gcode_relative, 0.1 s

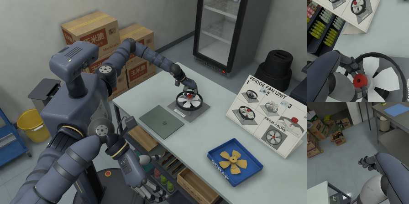R 470 -303 1320, 67 35 -66, 33 -93 -16, 96, tips 15 -12 123, 21 106 124, 4 106 125, -13 107 122, -28 104 102. L 480 519 907, -1 1 -100, -99 -15 1, 23, tips 17 -27 125, 24 -65 125, 6 -65 126, -9 -41 58, -21 -41 52. Base. Camera 552 -647 1961, -19 70 -69, 97 23 -4

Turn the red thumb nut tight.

T2 G91 G1 X0.7 Y-0.6 Z0.0 A-0.1 B-0.3 C-6.1 S8.0
T2 M100 (thumb) -1.5 0.9 0.1
T2 M100 (ring) -0.9 -0.7 -1.7
